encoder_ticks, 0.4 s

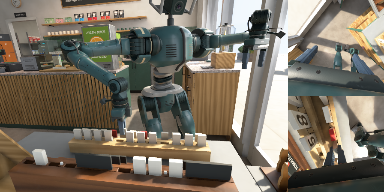R joints 88 99 -123 130 -114 64 -19, 244 -394 64, 0 0 -100, -83 55 0, 11. L joints 97 60 -79 121 -78 102 -118, 374 238 307, 0 0 -100, 0 -100 0, 110. Torso joints 405. Base. Camera 839 -545 414, -87 38 -30, 42 91 -5
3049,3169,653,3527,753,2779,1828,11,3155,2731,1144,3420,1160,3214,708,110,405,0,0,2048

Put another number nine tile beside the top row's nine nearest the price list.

3102,3233,814,3534,898,2944,1721,0,3155,2730,1143,3420,1159,3214,708,110,405,0,0,2048
